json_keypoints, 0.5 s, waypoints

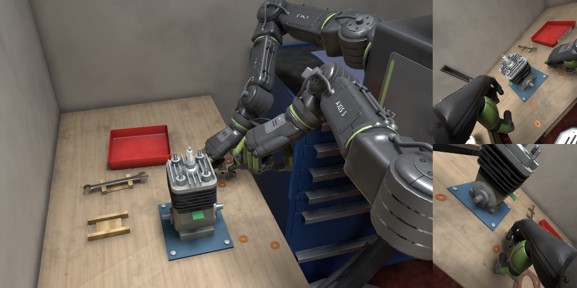R 348 -308 34, 0 0 -100, 100 4 0, 20, tips 16 22 107, 17 71 108, 6 44 74, -10 40 66, -21 39 59. L 356 -84 216, 0 0 -100, -92 39 0, 24, tips 16 -19 108, 16 -74 109, 6 -44 74, -10 -40 65, -21 -39 59. Base. Camera 666 440 706, -31 -76 -57, -93 38 0
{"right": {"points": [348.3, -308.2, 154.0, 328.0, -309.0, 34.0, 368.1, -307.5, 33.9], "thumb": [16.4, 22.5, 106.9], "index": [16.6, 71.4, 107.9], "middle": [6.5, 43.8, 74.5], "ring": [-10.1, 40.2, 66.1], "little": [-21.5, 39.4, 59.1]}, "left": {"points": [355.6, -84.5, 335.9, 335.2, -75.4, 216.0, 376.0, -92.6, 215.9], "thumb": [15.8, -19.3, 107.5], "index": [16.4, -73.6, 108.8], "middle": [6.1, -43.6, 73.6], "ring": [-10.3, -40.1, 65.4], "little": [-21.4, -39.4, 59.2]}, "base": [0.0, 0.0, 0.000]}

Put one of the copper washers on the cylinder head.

{"right": {"points": [348.9, -308.4, 148.5, 330.5, -309.1, 28.6, 366.7, -307.7, 28.5], "thumb": [16.6, 23.1, 105.5], "index": [16.9, 68.9, 107.7], "middle": [5.5, 43.8, 74.5], "ring": [-10.1, 40.2, 65.1], "little": [-21.5, 39.4, 60.1]}, "left": {"points": [332.5, -71.9, 263.1, 319.2, -62.9, 143.2, 345.9, -79.2, 143.1], "thumb": [17.4, -29.8, 104.1], "index": [18.9, -60.8, 104.4], "middle": [6.1, -43.5, 71.1], "ring": [-10.3, -40.0, 63.2], "little": [-20.5, -39.6, 57.5]}, "base": [0.0, -0.1, 0.000]}
